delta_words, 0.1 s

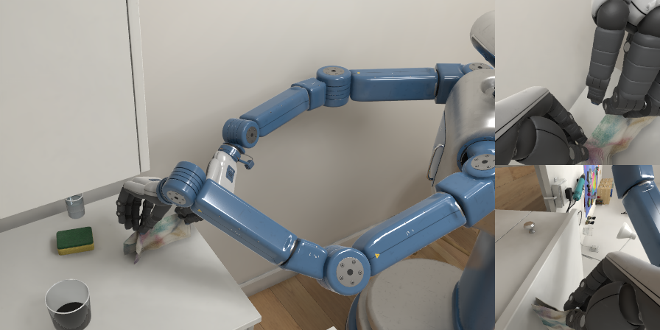R -107 1120 1166, -77 58 -26, 31 -1 -95, 0, tips 21 56 177, 34 72 179, 6 70 178, -18 70 173, -39 73 155. L -220 1106 1109, -33 94 -11, 46 6 -88, 0, tips 21 -58 177, 29 -76 179, 6 -71 179, -18 -70 173, -40 -73 155. Camera 1206, 3 62 78, 100 -5 0

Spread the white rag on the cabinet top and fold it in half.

R left 14 down 21 away 27 tipaway 0t504533486i494481492m501491496r500501500l500500500 L left 14 down 23 away 25 tipleft 1t504466485i499520492m501509494r500499500l500500500
